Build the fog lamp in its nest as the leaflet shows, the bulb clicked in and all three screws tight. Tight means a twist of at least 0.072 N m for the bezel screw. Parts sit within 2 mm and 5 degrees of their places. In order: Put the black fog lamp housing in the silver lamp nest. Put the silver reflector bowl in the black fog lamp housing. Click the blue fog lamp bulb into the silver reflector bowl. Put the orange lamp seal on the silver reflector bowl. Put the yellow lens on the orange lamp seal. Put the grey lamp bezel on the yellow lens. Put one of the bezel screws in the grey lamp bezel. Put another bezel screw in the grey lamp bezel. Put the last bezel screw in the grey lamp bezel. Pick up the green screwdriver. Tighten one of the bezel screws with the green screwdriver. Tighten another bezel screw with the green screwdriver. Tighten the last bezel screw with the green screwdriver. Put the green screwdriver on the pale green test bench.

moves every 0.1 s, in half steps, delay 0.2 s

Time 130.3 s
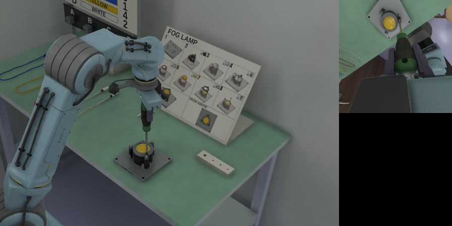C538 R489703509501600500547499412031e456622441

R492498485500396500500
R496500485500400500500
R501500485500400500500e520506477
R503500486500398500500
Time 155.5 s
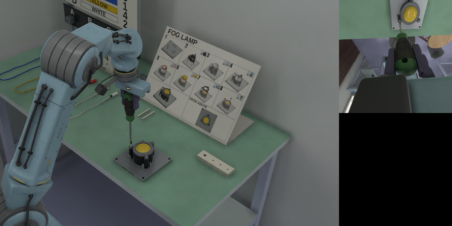C538 R474702519501600501590499457031e453622446

R501500485500398500500
R503500486500398500500
R507500486500398500500
R511500487500400500500e534510481
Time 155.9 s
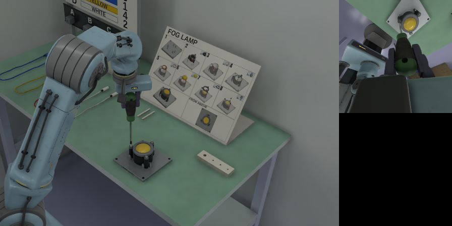C538 R474702516500600502594499533031e456622442

R512500490500398500500
R516502494499396502500
R511506496500414500500
R505510498500456500500
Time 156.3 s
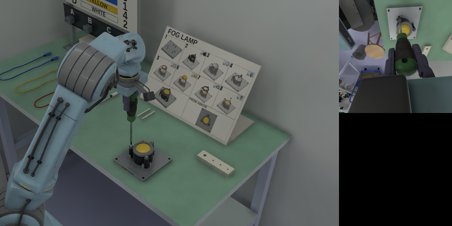C538 R476703514499600501543499590031e463624438

R497510501500510500500
R491506505500562500500
R488504505500592500500
R488504507500602500500e469488514
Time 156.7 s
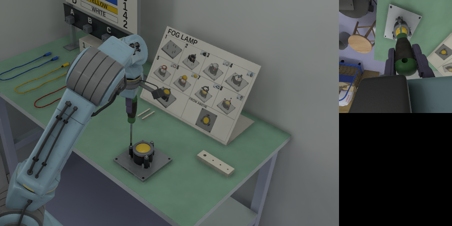C538 R477704514499600501528500596031e467626437

R490504511500606500500e471490515
R491504513500606500500e471492519
R493504514500606500500e474494521
R497504516500606500500e479496521
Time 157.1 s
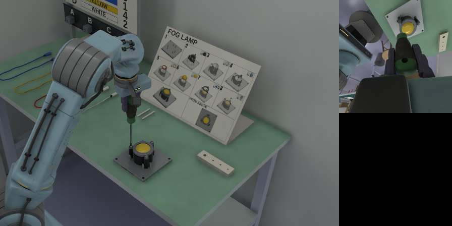C538 R474704515500600502587499550031e460623440

R501504516500604500500e483498521
R503504517500604500500e488500521
R506504516500604500500
R509504513500604500500
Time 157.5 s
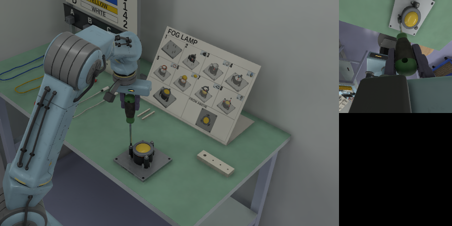C538 R474704519501600501596499472031e455622445

R510504512501604498500
R513504506503608499500
R517504506502608501500
R517504506500608500500
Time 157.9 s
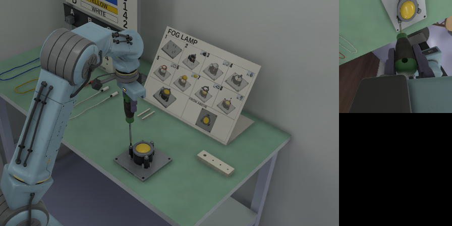C538 R475704521502600500548499412031e452622449

R516504503498610499500e498504513
R515504496501610498500
R515504492503610499500
R511504492501610498500
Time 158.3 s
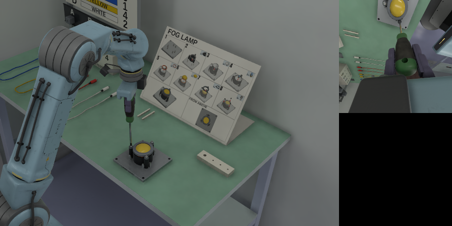C538 R479704522502600498469499405031e450623453

R512504490500610500500
R510504489500610500500
R506504487500608500500
R501504485501606498500
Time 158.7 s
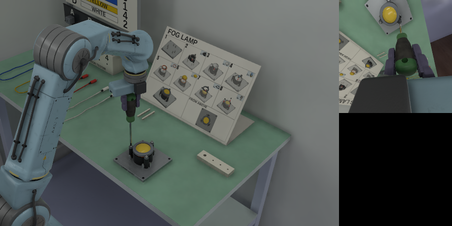C538 R482704520500600498408499460031e448622454

R499504488501578498500
R498504495501534498500e500498496
R500504500500510500500
hold
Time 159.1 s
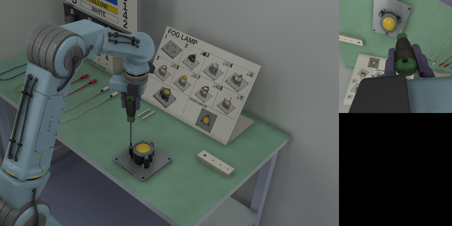C538 R482704517499600498403500523031e444622454

hold
R499500502500496500500
R501494503500488500500
R501490503502460501500
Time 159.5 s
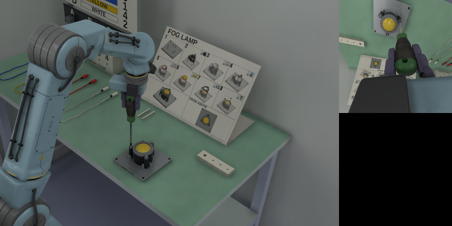C538 R482704517499600498403500524031e445622454

R500490509502422501500
R497496514500400500500
R496500518497396501500
R494500513499394502500
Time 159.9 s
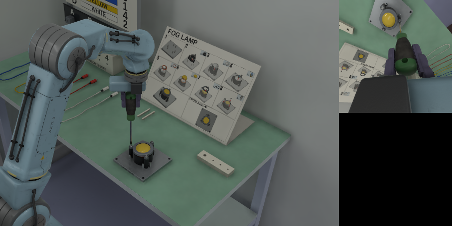C538 R482702519500600499402500482031e445622453

R488500510500394500500
R488498507500392500500
R486498506500392500500e514502489
R486500502500394500500
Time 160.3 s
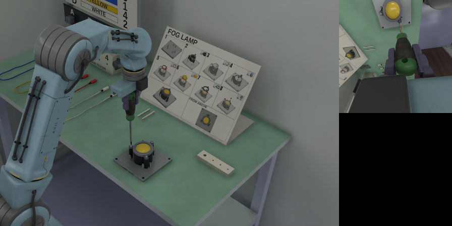C538 R480703521501600499446500416031e448622453

R486500497500394500500
R486500497499394502500
R486500493500396500500
R488500492500396500500
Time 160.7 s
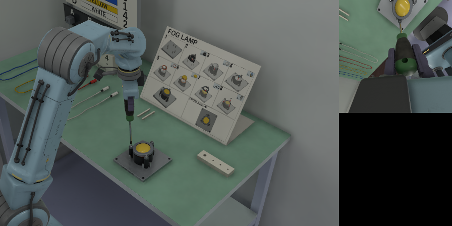C538 R477703522502600500524500403031e450622450

R490498488500398500500
R494500486500398500500e514498480
R495498487500398500500e517500479
R498500486500398500500e516500481
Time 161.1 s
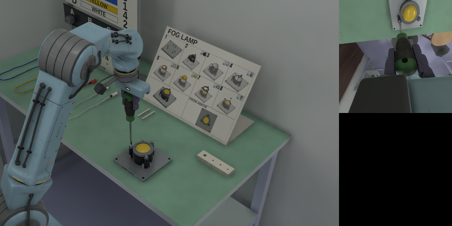C538 R474703520501600501586500449031e451622447

R498500486500398500500e517502479
R503498486500398500500
R507500486500398500500
R509500487500398500500
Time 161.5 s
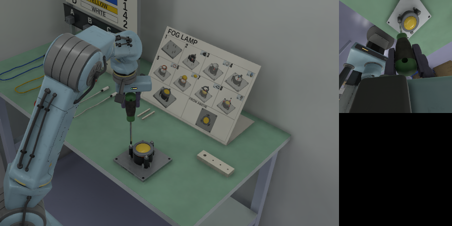C538 R474702516500600502597499525031e455622442

R510500489500398500500
R512502493500396500500
R512504495500404500500e545518486
R508508497500436500500e536516491
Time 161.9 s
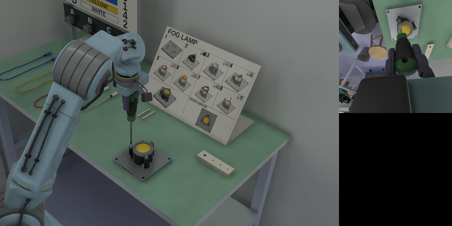C538 R476703514499600501552499586031e460623439

R503512499500482500500e513508500
R495508502500536500500e488496507
R489504504500580500500
R488504507500600500500
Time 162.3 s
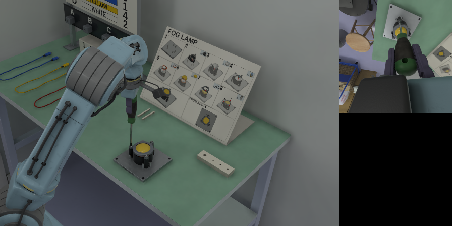C538 R477704513499600501521499598031e467626437

R488504510500606500500
R490504511500604500500
R494504513500602500500
R495504515500602500500
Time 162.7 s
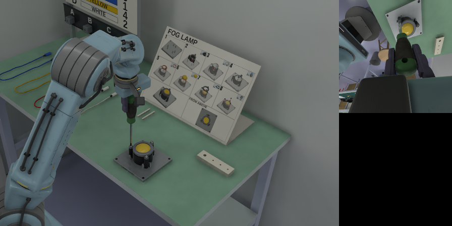C538 R475704515499600502581499558031e459623440

R499504515500604500500e487500522
R501504516500604500500e492502521
R506504516500606500500
R508504515500606500500
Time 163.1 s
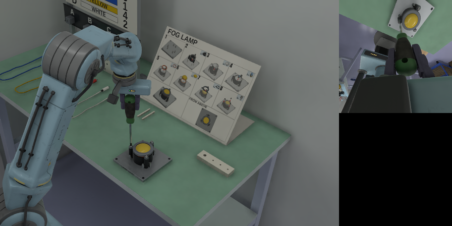C538 R474704518501600502599500484031e454622444

R511504514500606500500
R510504512501606498500
R512504508501606498500
R513504506501608498500
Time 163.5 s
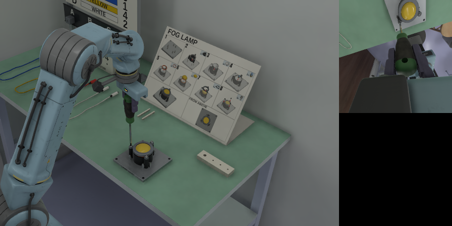C538 R475704521501600501558500419031e452622449

R518504504500610500500e500504513
R518504500500612500500
R519504494502610501500
R512504493501612498500
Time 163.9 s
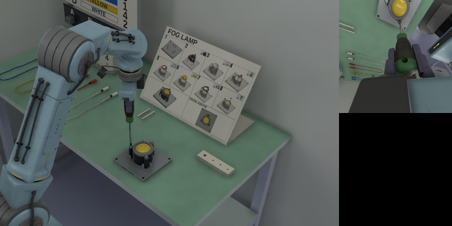C538 R478704522502600499480499402031e450623452

R510504494499610497500
R511504487500610500500
R510504485502610501500
R503504486501608498500
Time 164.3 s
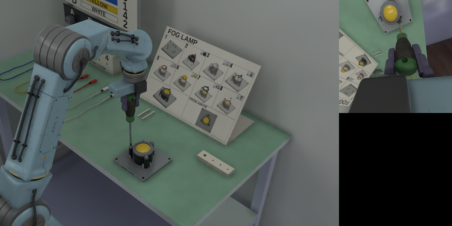C538 R481704520501600498414499449031e447622454

R497504488499598497500e488496497
R499504493500558500500
R500504496502522501500
hold
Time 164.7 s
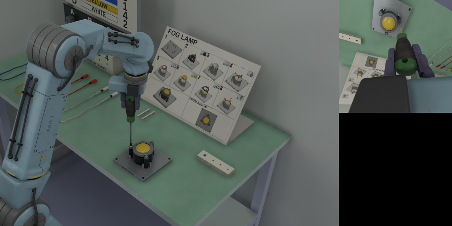C538 R482704517500600498402500520031e444621454

hold
R503498504499494502500
R502492505499480502500
R500490509500446500500
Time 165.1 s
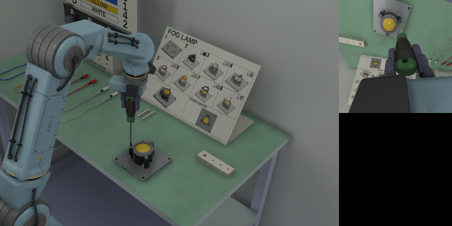C538 R482704517499600499403500524031e444621453

R498492513500412500500
R497498514500396500500
R494500513500392500500
R490498511500392500500
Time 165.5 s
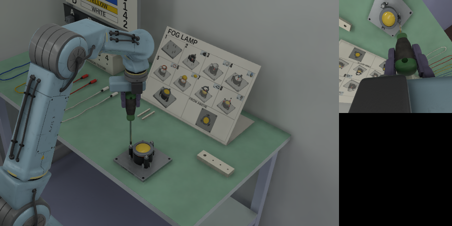C538 R482703519500600498403500475031e445622454

R490498511499392502500
R488500510497394501500
R487500505500394500500e512500488
R484500501500392500500e512498484
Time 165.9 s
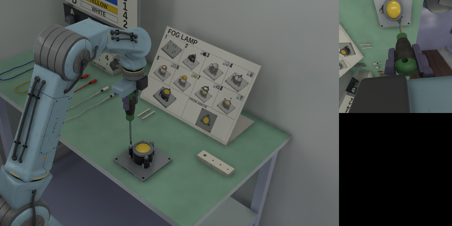C538 R480703522501600499452499412031e448622453

R486500497500394500500
R485500495500396500500
R486498491500396500500
R489498490500398500500
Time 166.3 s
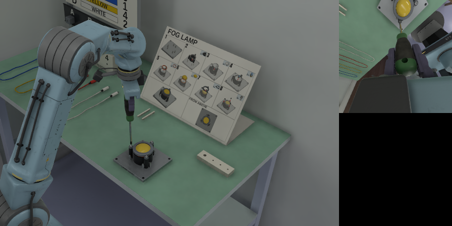C538 R476703522502600500532500405031e450622451

R490500488500398500500
R494500486500398500500
R496500485500398500500e517502479
R499500484500398500500
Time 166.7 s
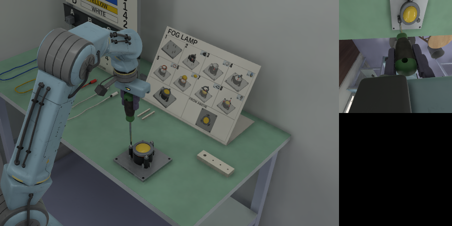C538 R474703519501600502590499456031e451621447

R503498486500398500500
R502498487500400500500
R507500486500398500500
R511500487500398500500e531508482
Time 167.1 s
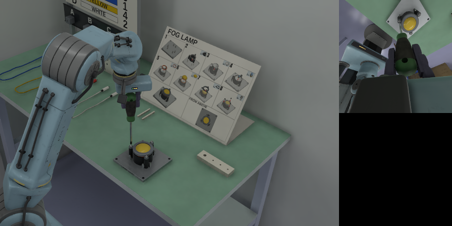C538 R474703516500600502595499532031e454622442

R512502490500396500500e539514484
R514502494500398500500
R511504496500414500500
R505510498500454500500
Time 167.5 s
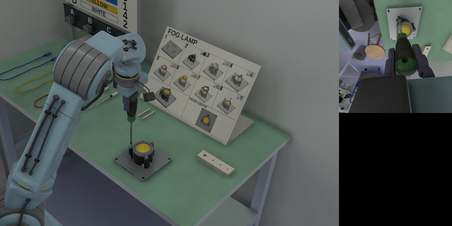C538 R476703514499600501545499590031e460623438

R500512500500504500500
R492506503500554500500
R488502505500590500500
R488504507500602500500
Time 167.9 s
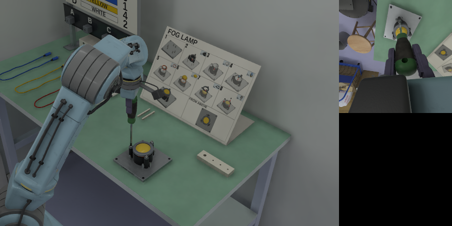C538 R477704513498600501526499597031e465625437

R488504510500604500500
R492504512500602500500
R493504514500604500500e483498521
R497504516500602500500
